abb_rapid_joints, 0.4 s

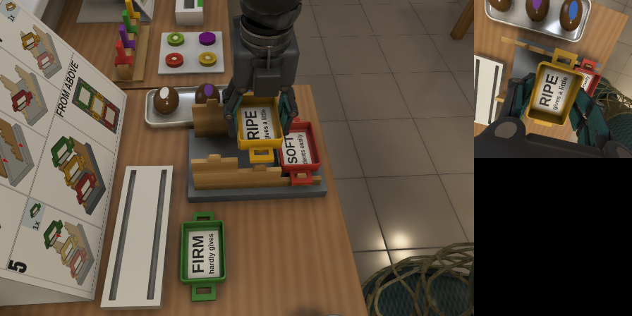R joints 140 41 54 117 -57 -76 -42, 612 -149 914, 0 1 -100, -98 -21 0, 67. Torso joints 394. Base. Camera 594 229 1339, 7 -57 -82, -99 -15 2
MoveAbsJ [139.6,41.5,54.2,117.3,-57.3,-76.1,-42.1], vmax, fine, tool0;
g_MoveTo 67.4;
Set_torso [394.1];
Set_base [0.0,0.0,0.0];

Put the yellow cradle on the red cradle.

MoveAbsJ [138.5,41.7,53.1,118.4,-59.2,-74.5,-41.5], vmax, fine, tool0;
g_MoveTo 61.6;
Set_base [-0.2,0.0,0.0];
